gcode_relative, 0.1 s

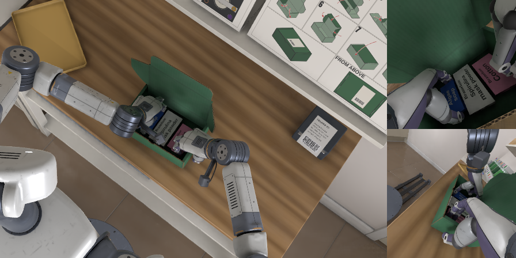R 478 -125 914, -1 6 -100, -4 100 6, 36, tips 15 21 124, 24 72 125, 6 72 125, -10 41 66, -21 39 60. L 507 35 882, 0 -1 -100, -100 -8 0, 76, tips 15 -3 124, 24 -93 126, 7 -93 125, -10 -42 56, -22 -41 51. Base. Camera 64 -320 2385, 31 15 -94, 60 -80 7

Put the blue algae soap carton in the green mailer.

T1 G91 G1 X0.0 Y0.0 Z0.0 A0.0 B0.0 C0.0 S36.3
T2 G91 G1 X0.0 Y0.0 Z0.0 A0.0 B0.0 C0.0 S60.7
